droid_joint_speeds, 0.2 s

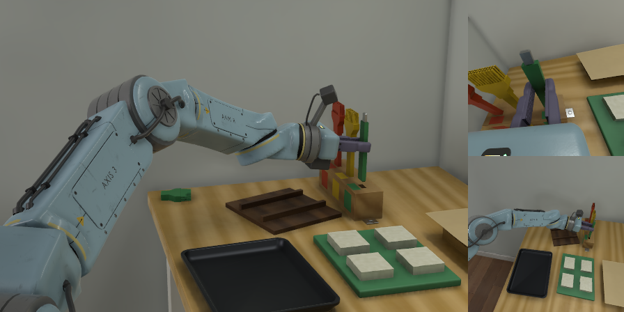R joints -12 69 -31 52 -87 49 -75, 860 -151 129, 57 -81 -14, -82 -58 0, 18. Torso joints 454. Camera -421 -431 528, 88 36 -31, 37 -93 -1

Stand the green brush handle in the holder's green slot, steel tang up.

[0.01, 0.08, -0.02, -0.08, 0.01, 0.07, 0.02, 1.00, 0.000]
